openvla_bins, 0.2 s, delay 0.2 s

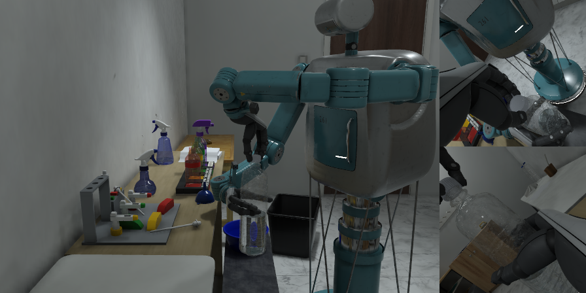R 114 160 1075, 84 10 -53, -54 19 -82, 67, tips 14 5 126, 20 96 127, 4 78 126. L 94 26 1053, 1 98 20, -62 17 -76, 24, tips 15 -27 124, 24 -67 125, 6 -65 125. Base. Camera 1225, -2 -98 -21

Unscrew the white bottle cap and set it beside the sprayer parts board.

128 128 127 128 144 131 141 127 127 128 128 128 128 128 128 128 128 128 128 127 54 113 23 128 125 127 128 129 128 128 129 128 128 128 128
